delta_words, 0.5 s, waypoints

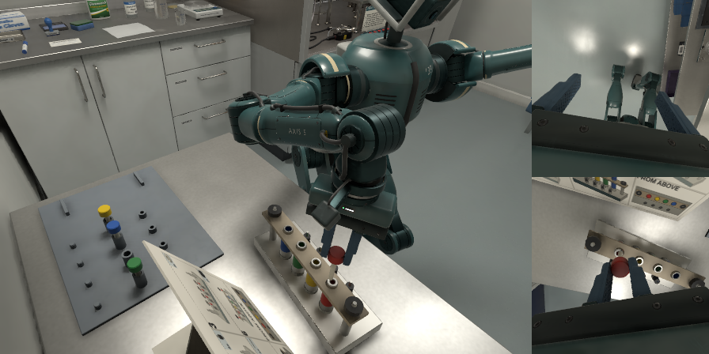R 122 412 321, -4 100 -7, -91 -1 42, 24. L 642 316 662, 0 100 0, -94 0 -35, 110. Base. Camera 606, 2 63 77, 100 -3 0

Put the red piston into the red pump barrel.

R right 6 down 7 away 1 tipaway 0 close 24 L right 0 B500500500
